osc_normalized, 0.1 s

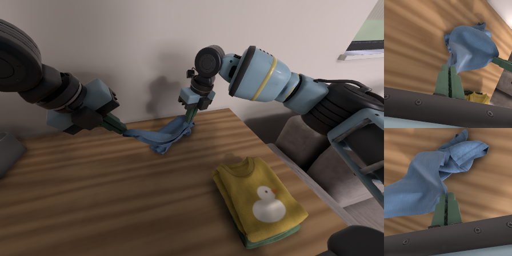R 627 -120 895, 17 25 -95, 39 -90 -17, 2. L 550 88 954, 33 -34 -88, 16 -90 40, 2. Base. Head -16 38. Camera 243 -23 1165, 76 -21 -62, -27 -96 0

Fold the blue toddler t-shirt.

[0.001, 0.005, 0.094, 0.058, 0.014, -0.079, 0.98, 0.035, 0.022, 0.064, -0.049, 0.010, 0.035, 0.99, 0.000, 0.000, 0.000, 0.000, 0.000]
